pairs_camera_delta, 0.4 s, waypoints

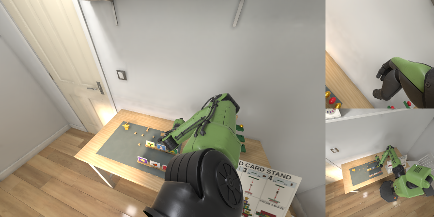R 126 128 736, 45 32 84, 12 -95 30, 33, tips 15 23 124, 24 71 125, 7 71 125, -10 40 66. Base. Head -60 39. Camera 782, 0 -78 -63

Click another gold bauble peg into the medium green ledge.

position x=+17 y=+70 z=+110 rotation rx=-19.2 ry=-16.0 rz=+3.4 grip=+1 thumb thumb_x=+0 thumb_y=+0 thumb_z=+0 index index_x=+0 index_y=+0 index_z=+0 middle middle_x=+0 middle_y=+0 middle_z=+0 ring ring_x=+0 ring_y=+0 ring_z=+0 | base forward=+0 left=+0 turn_left=+0.0 | head pan=+0.1 tilt=+0.0
